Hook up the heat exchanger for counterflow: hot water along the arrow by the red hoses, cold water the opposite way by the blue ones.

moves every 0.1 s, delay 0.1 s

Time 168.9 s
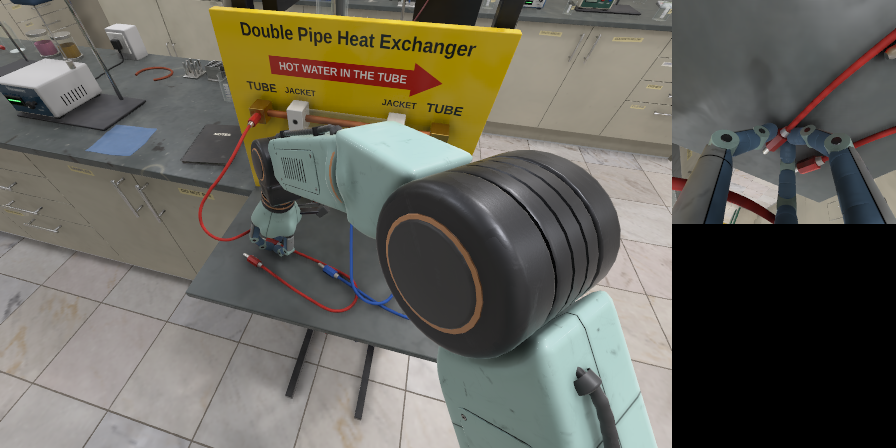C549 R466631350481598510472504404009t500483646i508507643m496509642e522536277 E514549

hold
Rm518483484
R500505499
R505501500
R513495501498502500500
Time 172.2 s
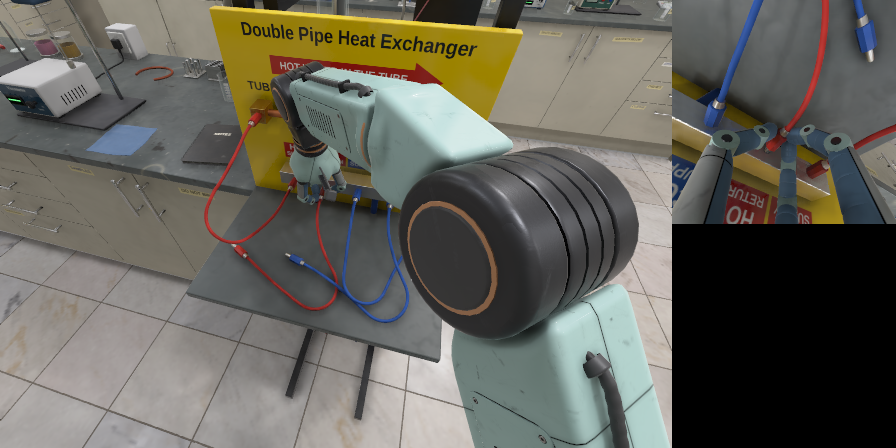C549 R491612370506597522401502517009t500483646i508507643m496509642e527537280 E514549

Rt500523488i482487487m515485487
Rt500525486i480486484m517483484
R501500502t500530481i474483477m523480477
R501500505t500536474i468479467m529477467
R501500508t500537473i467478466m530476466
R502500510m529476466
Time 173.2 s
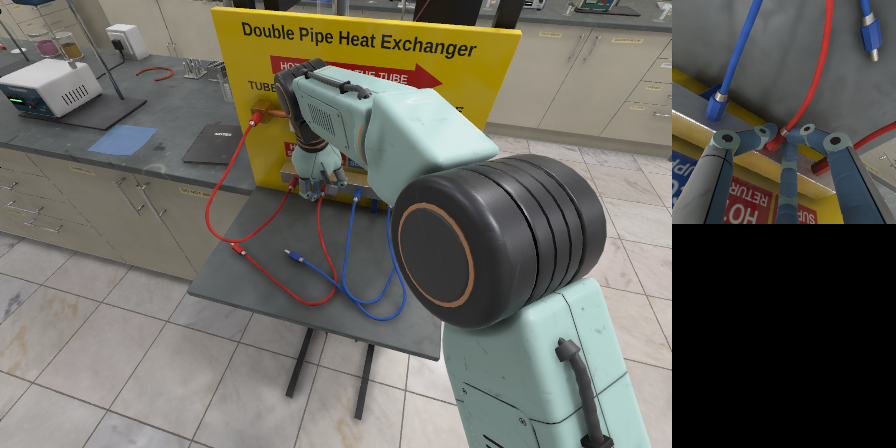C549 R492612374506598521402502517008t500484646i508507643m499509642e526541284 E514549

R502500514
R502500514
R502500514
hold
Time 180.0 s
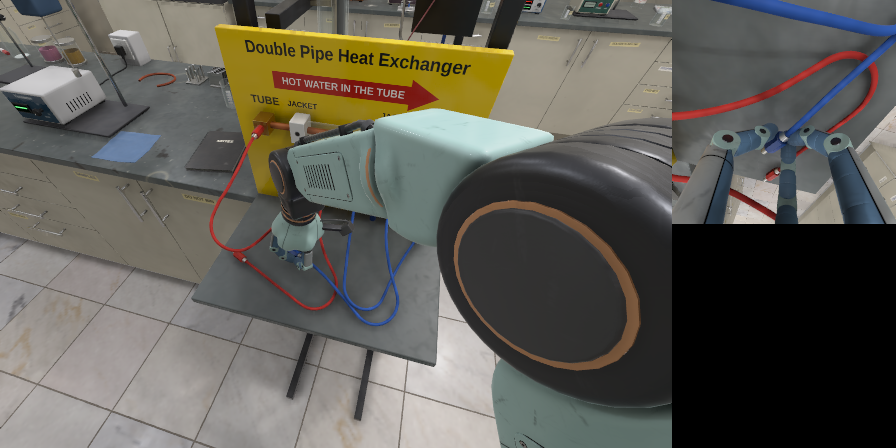C549 R479629341488599509451502413009t500484646i507508642m495509643e529526270 E514549

R500479501500500499500e498476501
R500481500e497476502
R500485499e497476503
R500495498e497483504
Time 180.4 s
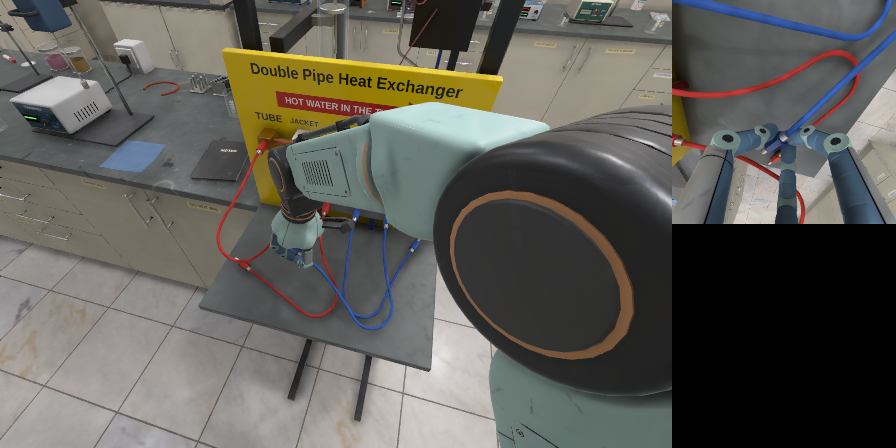C549 R480630341488599509451503413009t500484646i507508642m495509643e528526272 E514549

R499500498
hold
hold
hold
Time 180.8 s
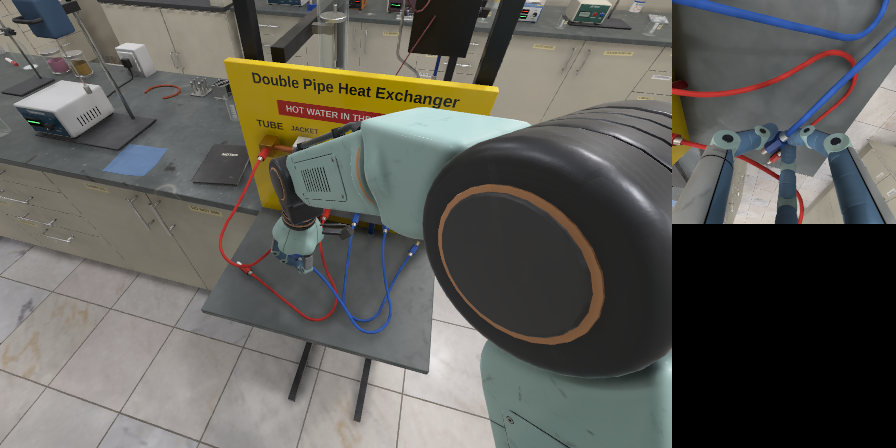C549 R479633341488599509451502413009t500484646i507508642m495509643e528526273 E514549

hold
hold
hold
hold
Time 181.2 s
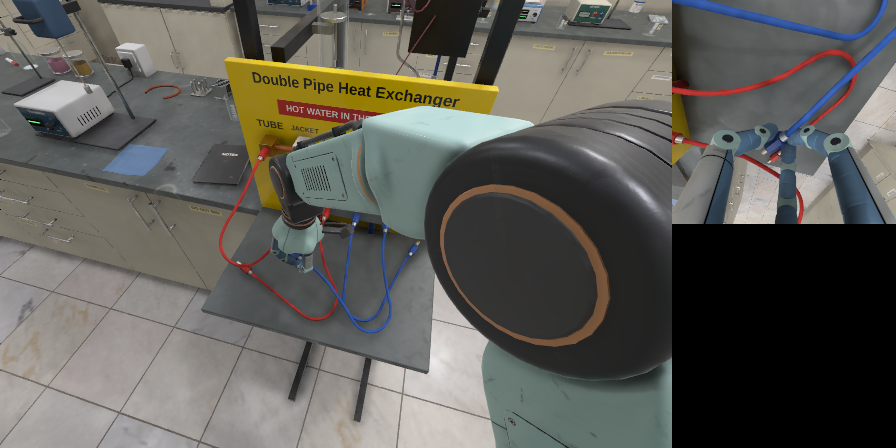C549 R479633341488599509451502413009t500484646i507508642m495509643e528526272 E514549

hold
R501491499500505501500
R502482496500511501500
R503472493501517501500
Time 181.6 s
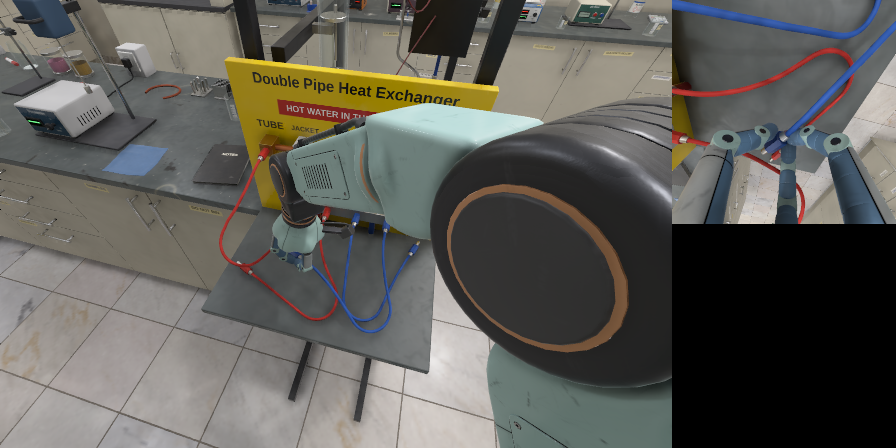C549 R480629340488599510445502417009t500484646i507508642m495509643e529524270 E514549

R503465494502522501500
R500460500502527502500t500522488i485488488m514486488
R497459508502531502500t500524487i482486486m517484486
R493463516502533501500t500526485i480485484m519483483
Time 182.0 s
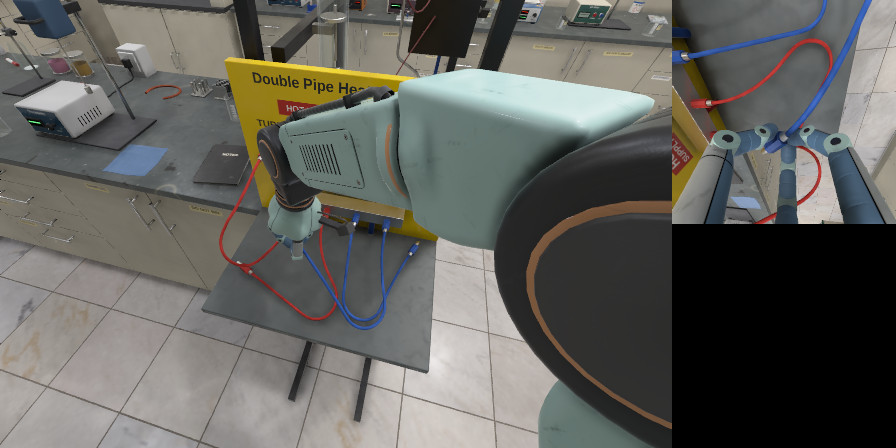C549 R480612341491598518417503445009t500484646i507507642m495509643e532519263 E514549

R490466522503535501500
R489469527503535500500
R490472531503533500500
R494481535503525500500
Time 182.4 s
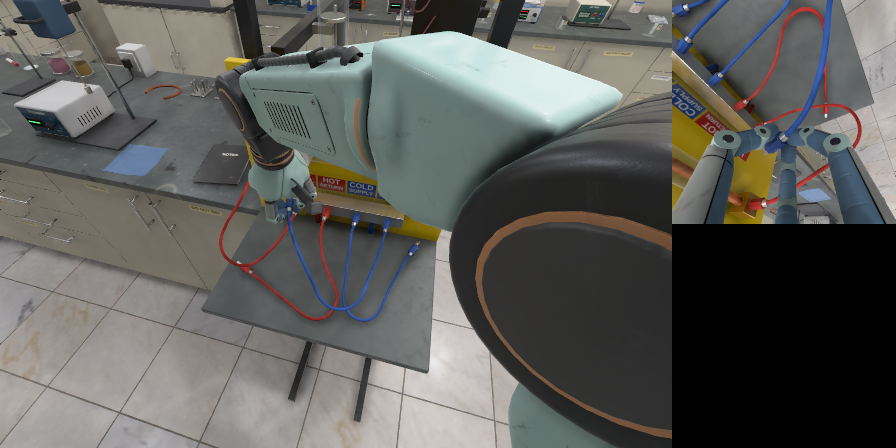C549 R476598352502597524400504492008t500484646i507507642m495509642e526523268 E514549

R498489536502516500500
R501496529501509500500
R501500519
R500500511501501500500
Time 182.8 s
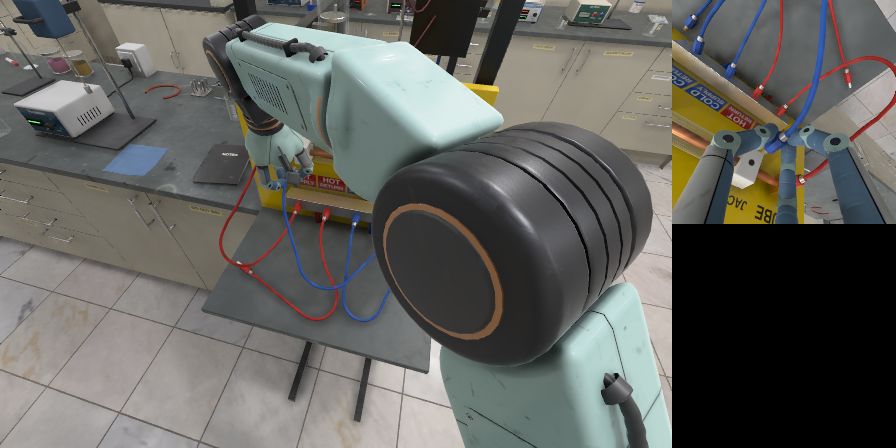C549 R476596364506597525400504509008t500484646i507507642m495509642e521532276 E514549

R500500506
R501500503
hold
hold
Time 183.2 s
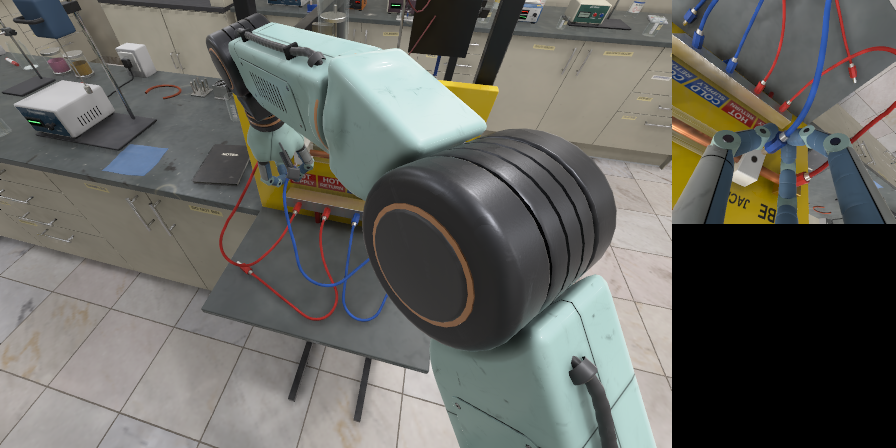C549 R476596366506596526401504509008t500484646i507507642m495509642e520533277 E514549

hold
R501499508500502500500
R503498515501504501500
R503500515
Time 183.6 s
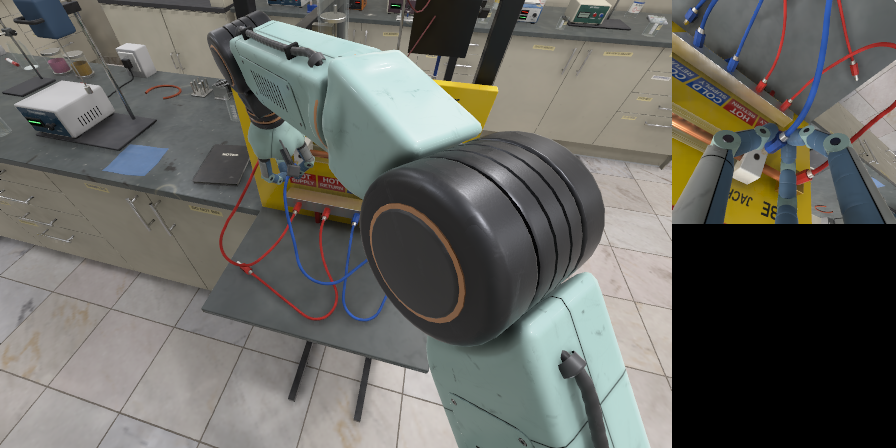C549 R476595369506596526401503511008t500484646i507507642m495509642e520534278 E514549

R503500510t500524487i482487487m516484486
R502500506t500519490i488490491m511487491
R501499505
R501499504
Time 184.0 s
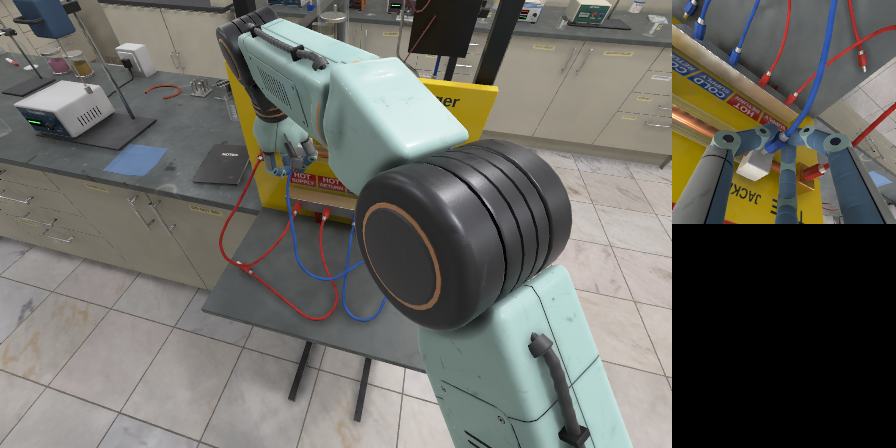C549 R477595373506596527401503513009t500484647i507507642m495509643e519538282 E514549

R501500504i487489491
hold
Rt500522488i484488488m514485488
Rt500524487i481486486m517484486
Rt500526484i479485483m519483483
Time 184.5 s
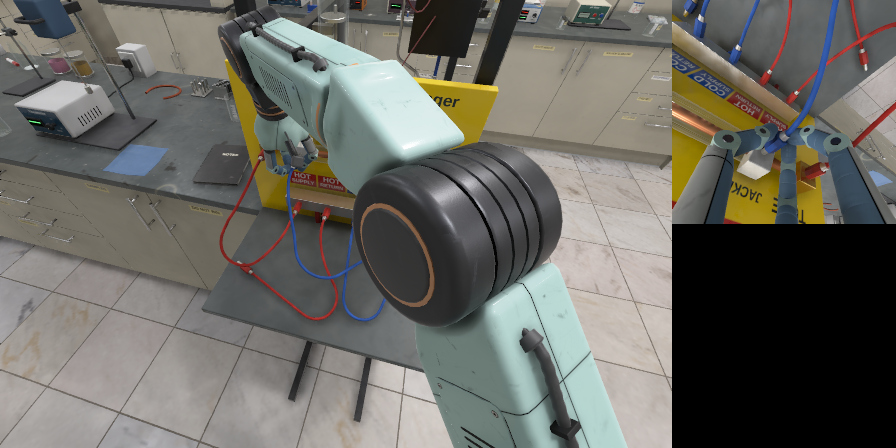C549 R477595374506596527401503513009t500484647i507507643m495509642e519538283 E514549

hold
R500501500
R499502498
hold
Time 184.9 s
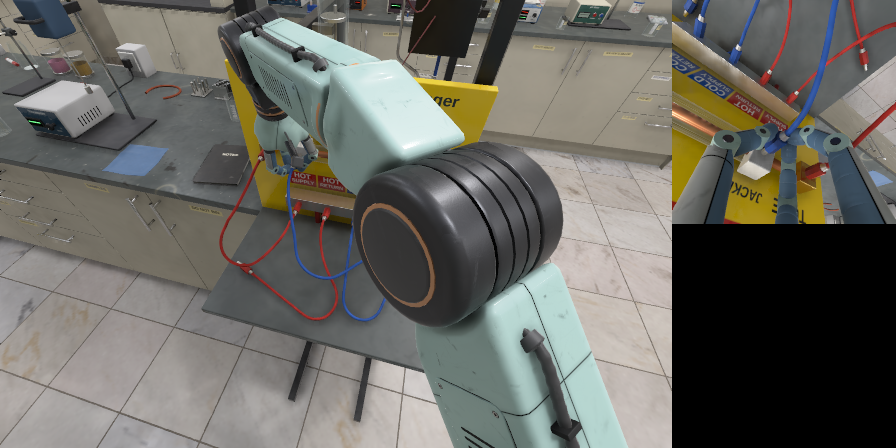C549 R477595373506596527401503513008t500484646i507507642m496509642e519538282 E514549

Rt500521489i485488489m513486489
R501500501t500519490i487490491m511487491
R501500504
R501500505t500520490
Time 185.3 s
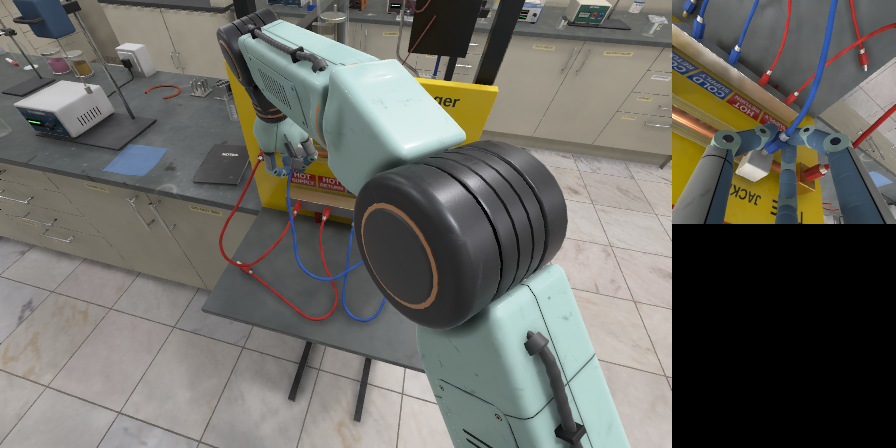C549 R477596373506596527401503513009t500484647i507507643m495509643e519538282 E514549

R502500505t500521489i485488489m512486489
R502500505t500523487i482487487m515485487
Rt500526485i480486484m517483484
Rt500527484i478485483m518483483
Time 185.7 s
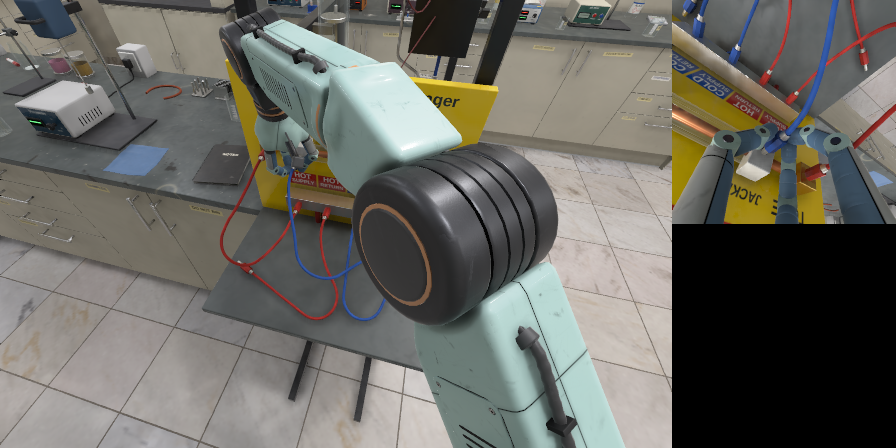C549 R477596374506596526401503513009t500484647i508507643m496509642e519539284 E514549

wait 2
R500501501
R500501498
R500501498
Rt500524486i481487486m516484486
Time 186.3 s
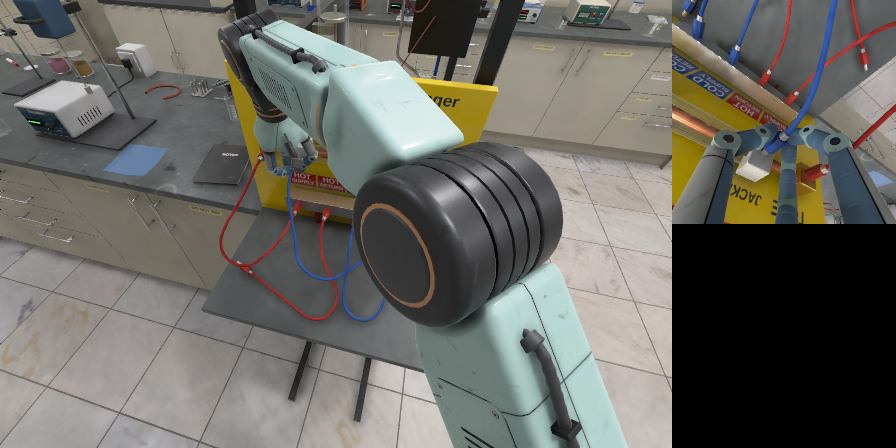C549 R477596373506596527401503513008t500484647i507507643m496509642e519538282 E514549

Rt500520490i487490491m511487491
hold
hold
R499501500
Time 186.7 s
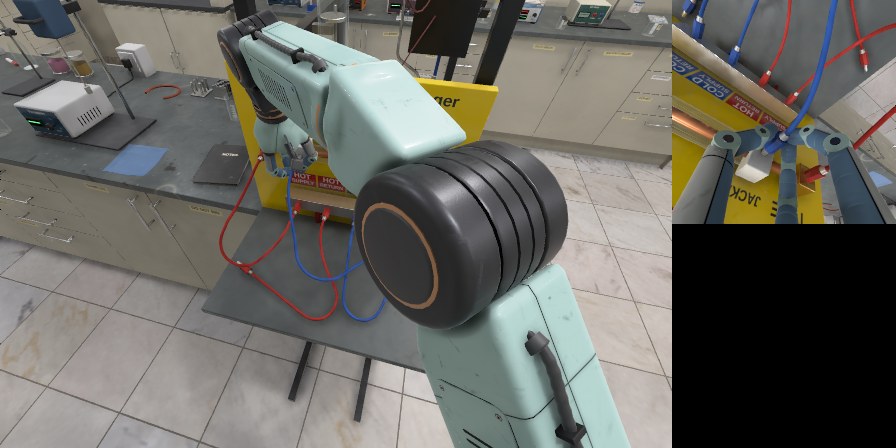C549 R477596373506596527401503513009t500483647i507507643m496509643e519538282 E514549

hold
R499501500
hold
hold
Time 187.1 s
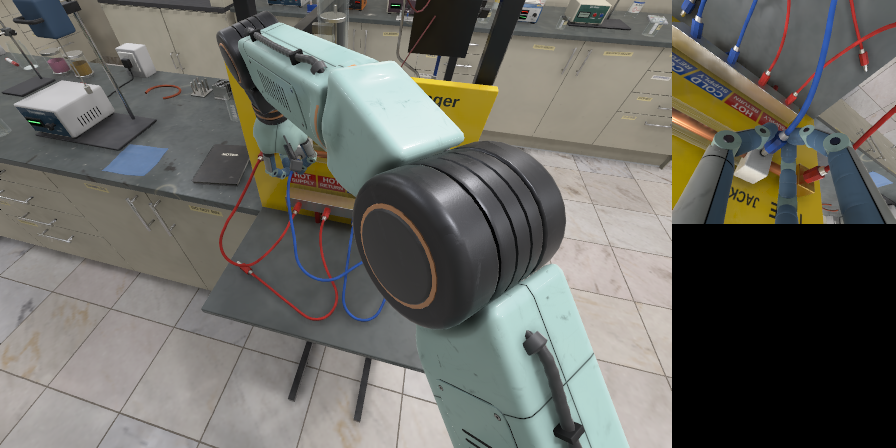C549 R477597373506596527401503513009t500483647i507507643m496509643e519538282 E514549

hold
R501500502
R501500504
R501501505
R501501505
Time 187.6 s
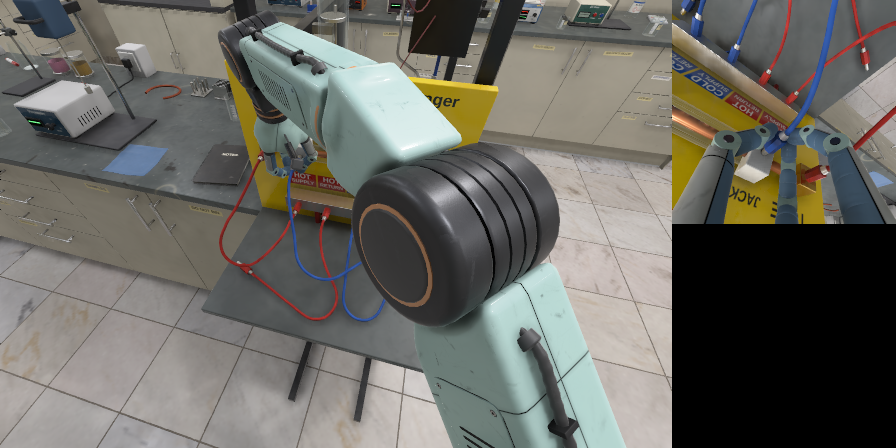C549 R477597374506596527401503513009t500483647i507507643m496509643e519539283 E514549

hold
Rt500522488i485488489m513486489
Rt500524487i482487487m515485487
Rt500527485i479486484m518483484
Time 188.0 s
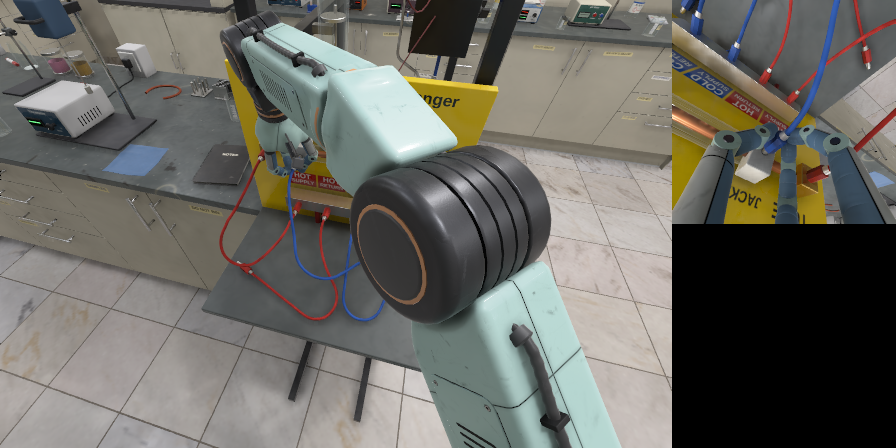C549 R477597375506596527401503513009t500483647i508507643m496509642e519540284 E514549

Rt500528484i478485483m519483483
Rt500529482i477484481m520482481
R501499504t500537473i468479468m529477468
R502500507t500538471i467478465m530476465
R502500510
R502500512t500538471m529476466
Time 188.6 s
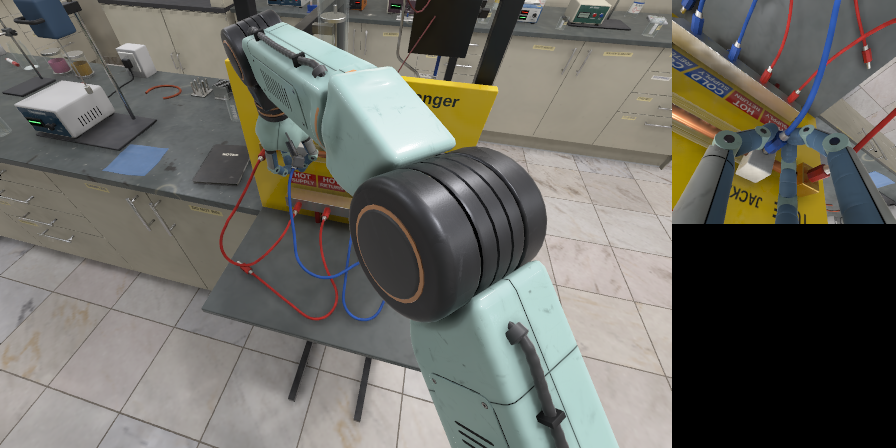C549 R478597376506596527401503513007t500484647i507506642m497509642e518542286 E514549

R501500511
R502500512
R503500515
R503500518
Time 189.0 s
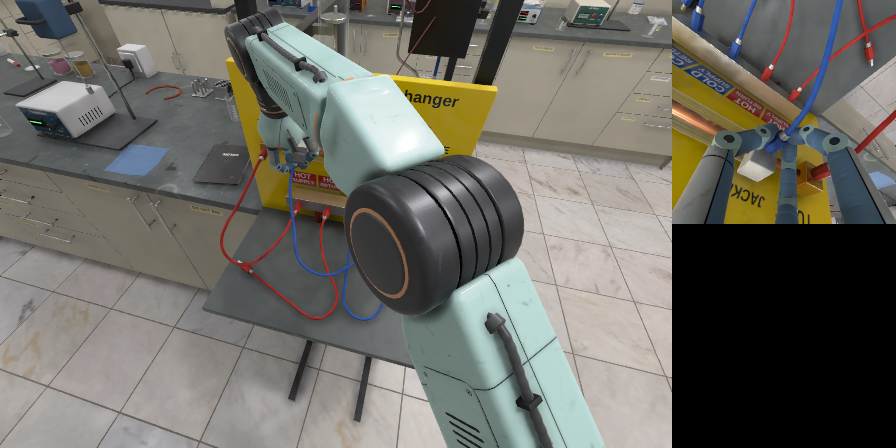C549 R478597379506596526401503513007t500484647i507506642m497509641e517545289 E514549

R502500515
hold
hold
R503500513
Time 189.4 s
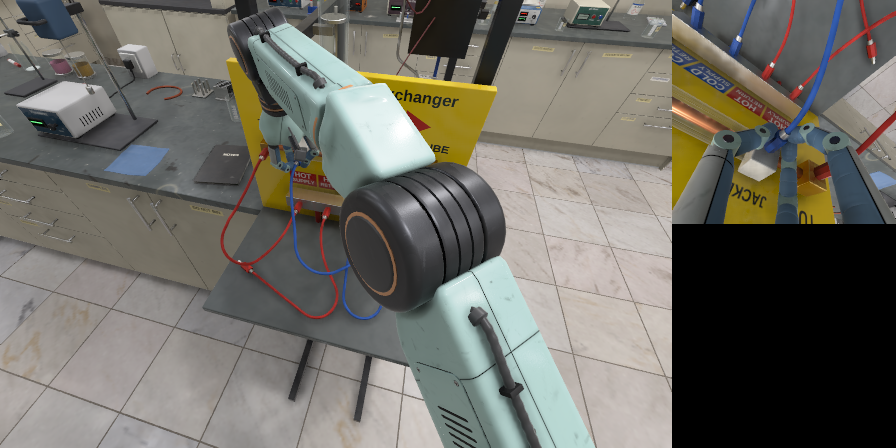C549 R478597380506597525401503514007t500483647i509505642m499508641e517547291 E514549

R502500510
R502499507
R501499502
R500499498
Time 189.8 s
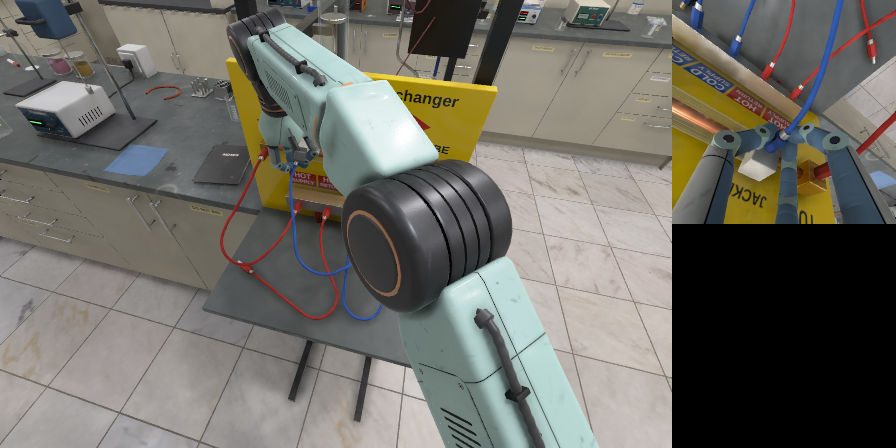C549 R478597379506596526401503514007t500483647i509506642m499508641e518544288 E514549

R500499498
hold
hold
R500499498
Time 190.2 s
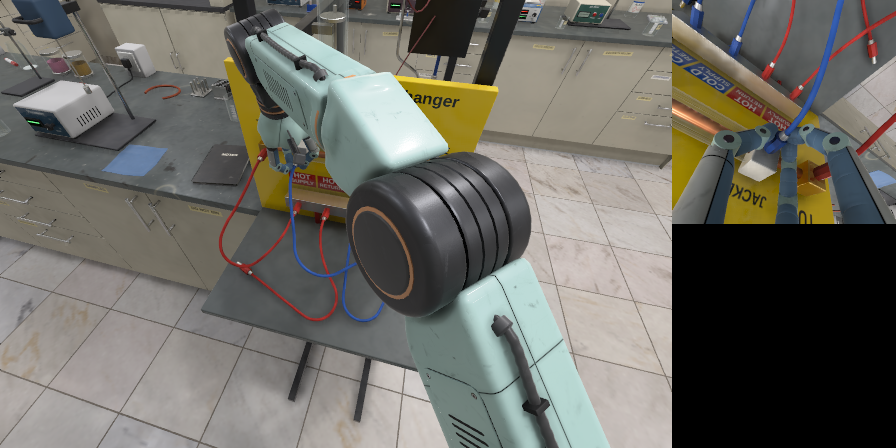C549 R478597378506596527401503513007t500484647i508506642m498508641e518543286 E514549

R500499497
R499499496
hold
hold
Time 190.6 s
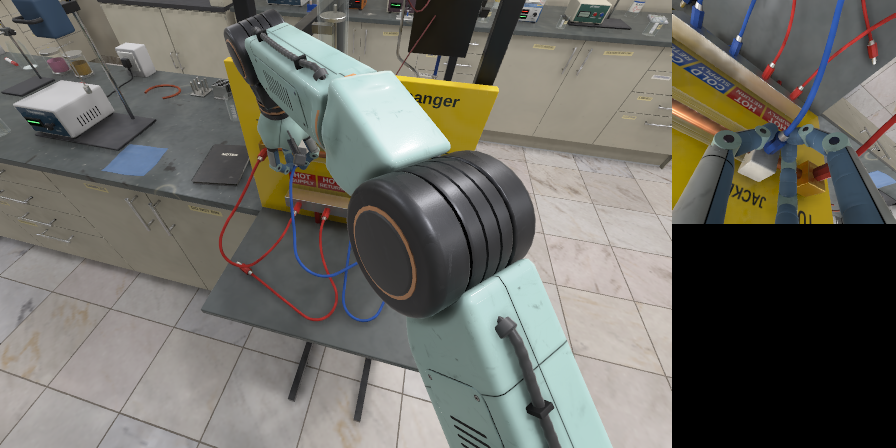C549 R478597377506596527401503513006t500484647i507505642m498508641e518542285 E514549

R500498498t500538472i468480467m528477468
R500498500t500529481i476485479m520484480
R500498499t500507494i497497497m499497498
R499497496t500491499i514507504m482507505
R497489488t500489500i518509505m479508506
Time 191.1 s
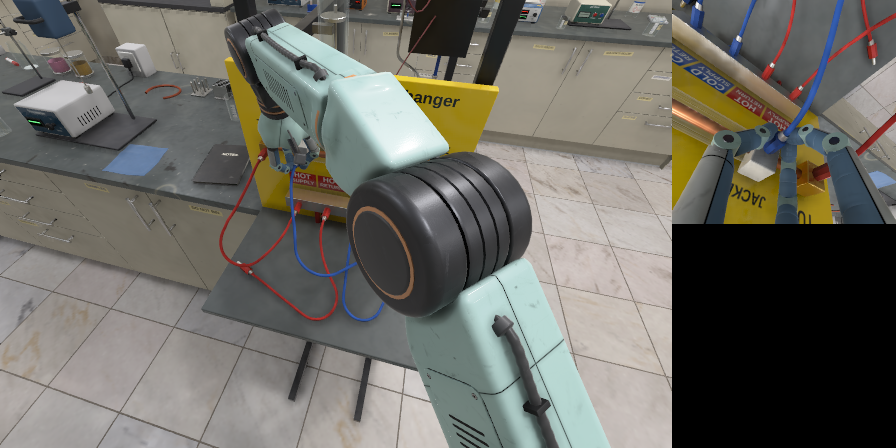C549 R478597377506596527401503513009t500482646i508506642m496509641e518542285 E514549

R496479479t500489500m478508505
R499472471500501500500t500494501i508504502m489502502
R506472466500502500500t500499500i502501500m497499500
R519491465500503501500
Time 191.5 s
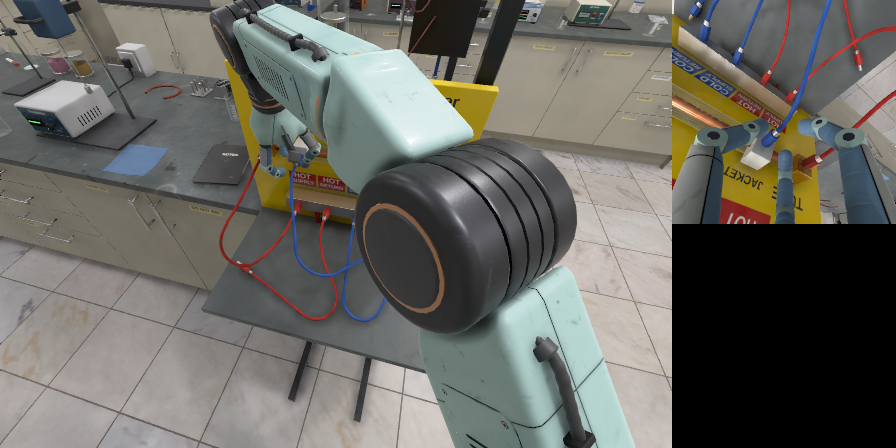C549 R477588368506596527401503514042t500471646i524514647m474515647e522531276 E514549

R532516467499505501500t500502500m502499500
R542529476499507502500t500501500
R546533485500508502500
R549534489500508502500
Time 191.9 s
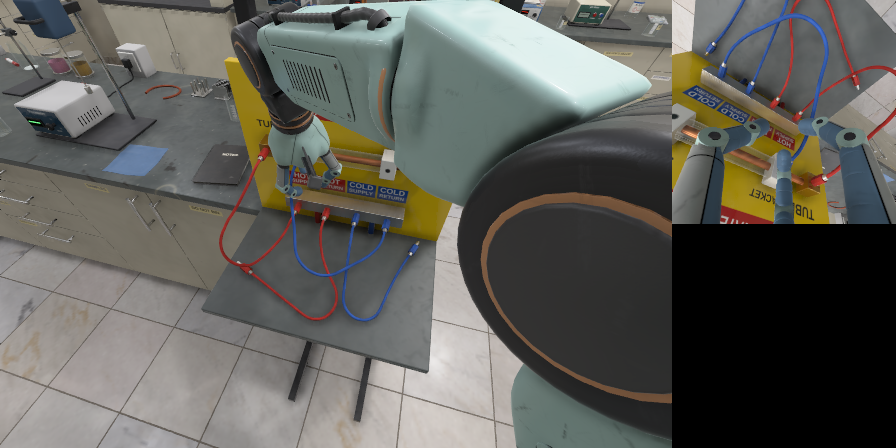C549 R492594356506596527402500522039t500473646i524514647m476514647e534519264 E514549

R549533490500508502500
R549533491500508502500
R549533491500508502500
R549532492500508502500
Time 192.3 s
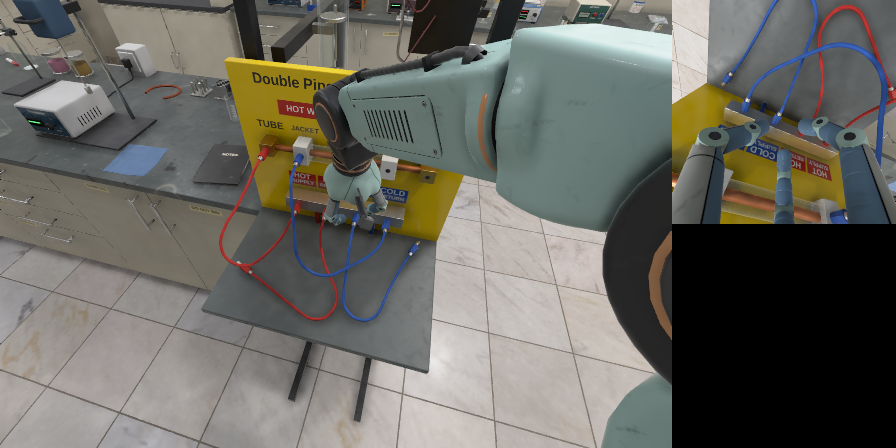C549 R513609352505596527406496533039t500473646i524514647m476514647e543515260 E514549

R548532493501508501500
R549532500501508501500
R548531507501507501500
R541534515
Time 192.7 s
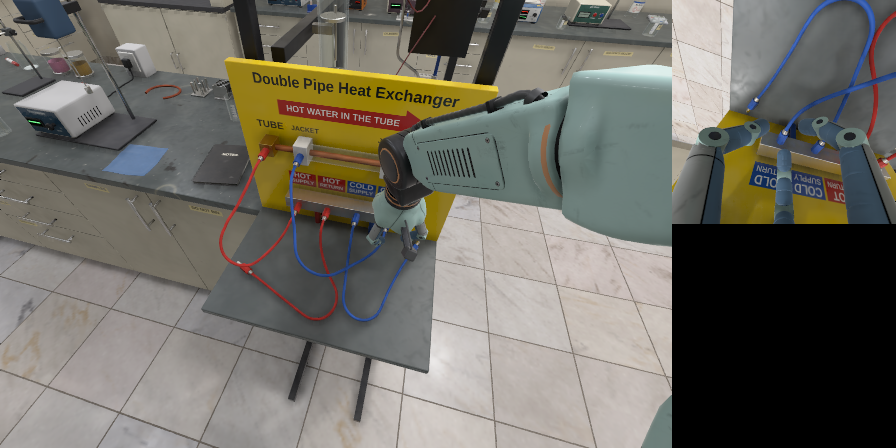C549 R535623350506596527410493544039t500473646i524514647m476514647e548516263 E514549

R530536518500503500500
R517531512
R505523504
R500515500
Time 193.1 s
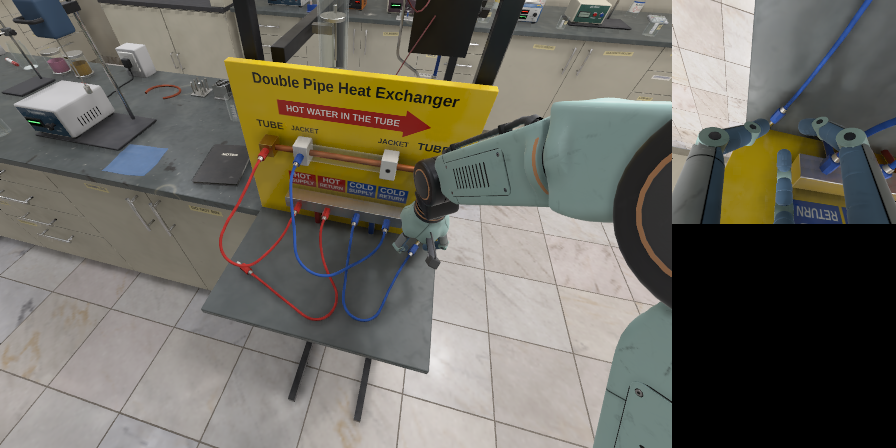C549 R546637356506596527412492547039t500473646i524514647m476514647e550522272 E514549

R499508500
hold
R500501500
hold
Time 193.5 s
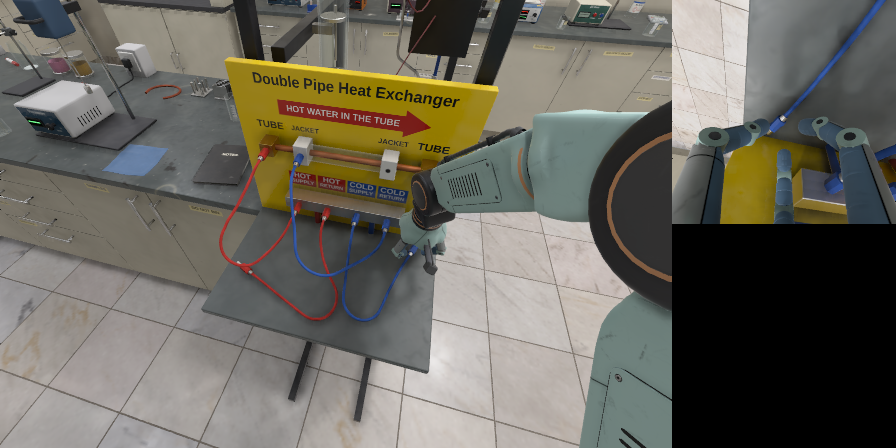C549 R546640356506596527412493547039t500473646i524514647m476514647e550523273 E514549

hold
R501503505499500499500
R501508510498500498500
R502513514497501498500
R502515514496501498500
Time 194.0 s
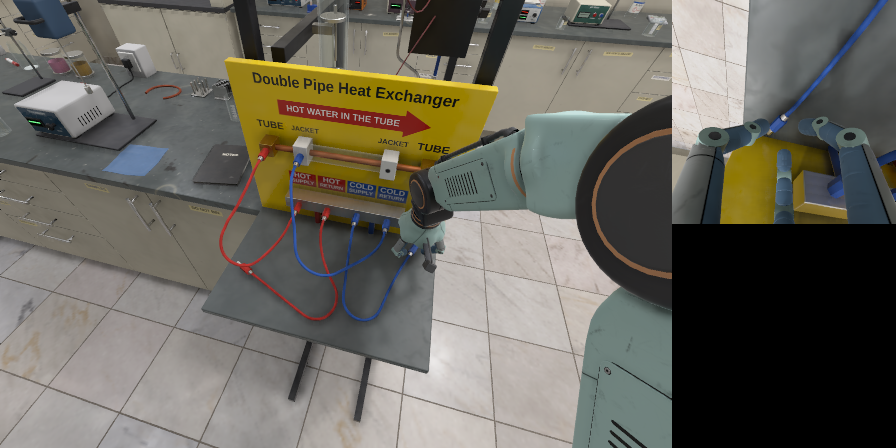C549 R546643358508596525412495547039t500473646i524514647m476514647e549526278 E514549

R502516510
R501516505499500499500
R500514501
R500509501
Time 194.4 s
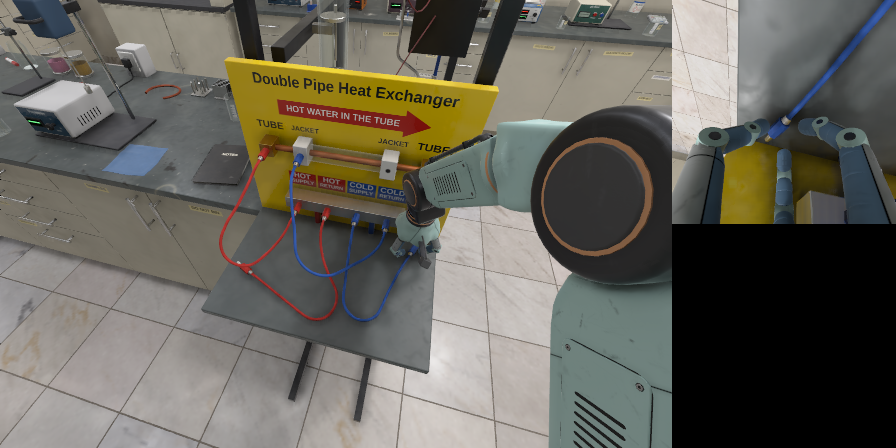C549 R547650362510597521412499548039t500473646i524514647m476514647e548531284 E514549

R500505500
hold
hold
hold
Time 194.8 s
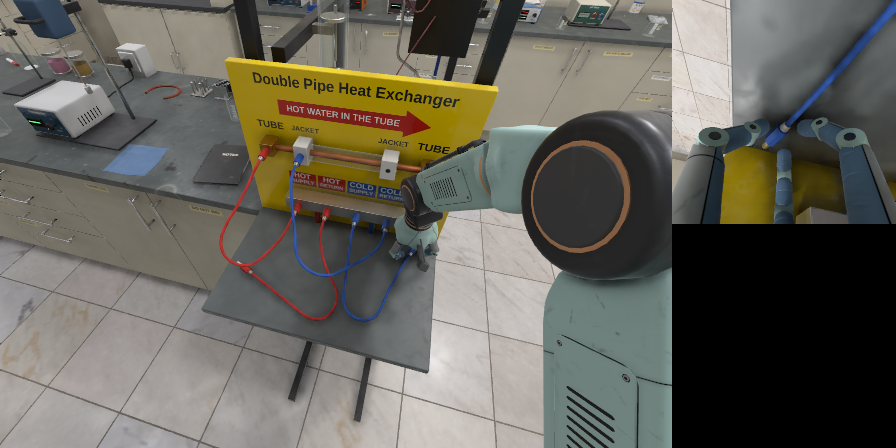C549 R547651362510597522412498548038t500473646i522513645m476514647e548532284 E514549

Rt500505500i498498501m505497500
R501503499
R501504499t500505500m505497500
R501505499t500505500i499498501m505497499
R501506499t500505500i499498502m505497500
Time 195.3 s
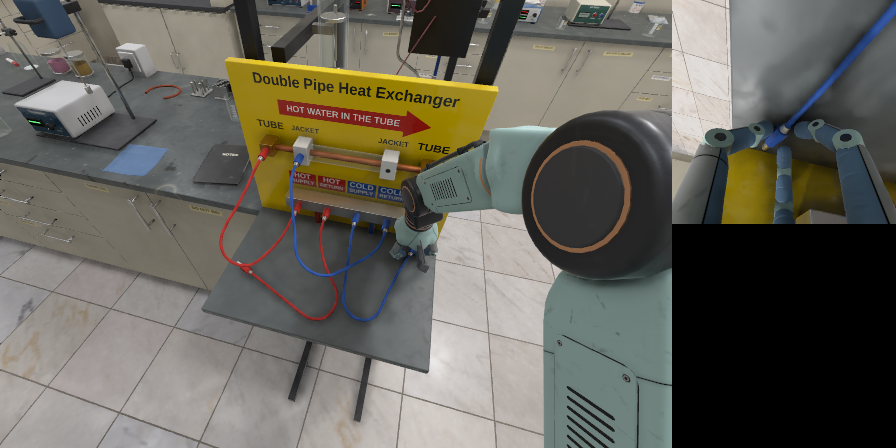C549 R547652362510597522412498548026t500479646i517511645m482511647e549532284 E514549

R501507499t500505500i500499502m504497500
R501507500t500505500i500499502m504497500
Rt500499500i503500502m500500499
Rt500508496i493494496m512492493
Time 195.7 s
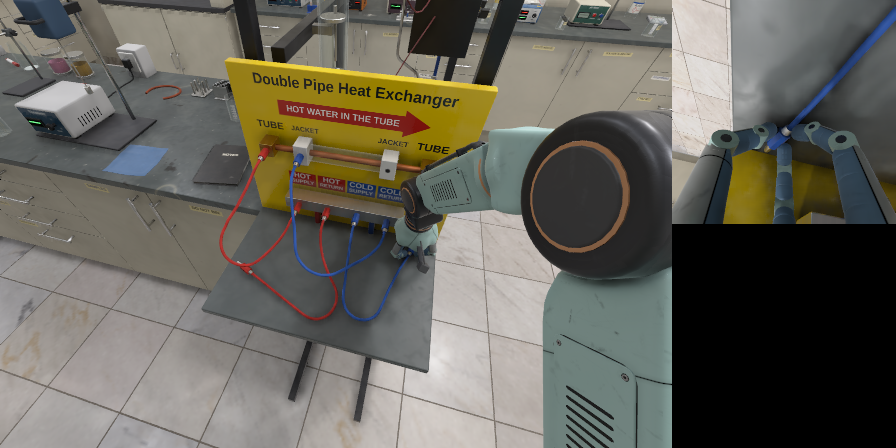C549 R547652362510597522412498548020t500482647i514510645m484510647e548532285 E514549

R500508500t500518491i482488489m523486485
R500507500t500525486i475484482m529482478
Rt500523487i479485484m522483483
Rt500524487i480485484m519483483
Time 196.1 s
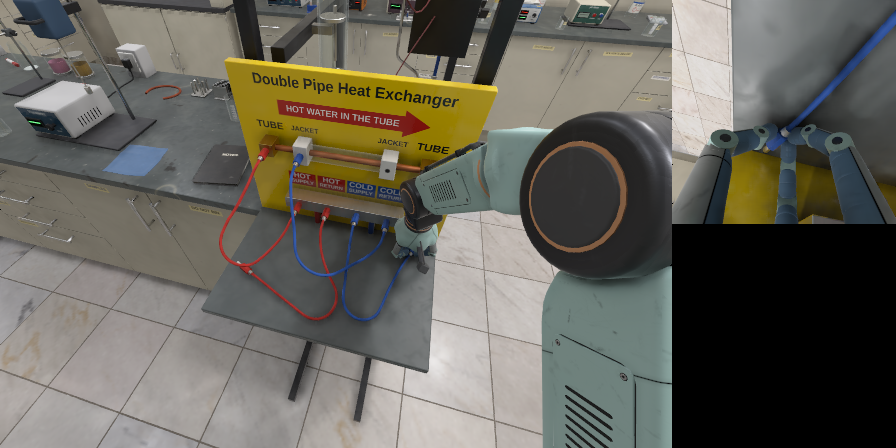C549 R547652362511597522412499548009t500483645i509508643m496509642e548532285 E514549

hold
R499505500
R497498495
R494490489
R492478480500498500500t500521488i482487486m515484486
